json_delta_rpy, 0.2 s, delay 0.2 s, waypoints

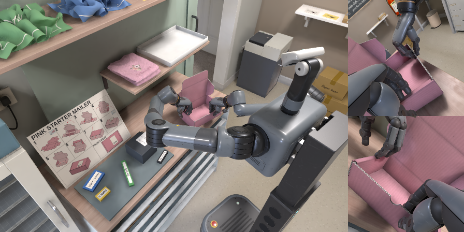R 465 -87 911, 9 1 -100, 99 8 9, 0, tips 17 39 123, 24 53 125, 6 52 125, -13 50 121. L 537 74 946, 1 -2 -100, -2 100 -2, 30, tips 17 -24 124, 26 -71 125, 6 -70 124, -15 -70 121. Base. Camera -211 750 1933, 55 -44 -71, -62 -78 0

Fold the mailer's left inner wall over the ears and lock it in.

{"right": {"position": {"x": 0.7, "y": -0.8, "z": -5.2}, "rotation": {"roll": -0.1, "pitch": 0.6, "yaw": 0.1}, "thumb": {"thumb_x": 2.9, "thumb_y": 26.4, "thumb_z": -12.2}, "index": {"index_x": -2.0, "index_y": -19.1, "index_z": -9.2}, "middle": {"middle_x": 0.0, "middle_y": -6.0, "middle_z": -3.3}, "ring": {"ring_x": 0.0, "ring_y": -3.2, "ring_z": -1.5}}, "left": {"position": {"x": -3.5, "y": 15.8, "z": 29.2}, "rotation": {"roll": -0.4, "pitch": 6.0, "yaw": 10.5}, "grip": 0.32, "thumb": {"thumb_x": 0.3, "thumb_y": -0.4, "thumb_z": 0.0}, "index": {"index_x": 0.1, "index_y": 0.7, "index_z": 0.2}, "middle": {"middle_x": 0.0, "middle_y": -0.8, "middle_z": 1.3}, "ring": {"ring_x": -0.2, "ring_y": 0.8, "ring_z": 0.0}}, "base": {"forward": 0.1, "left": 0.0, "turn_left": 0.0}}
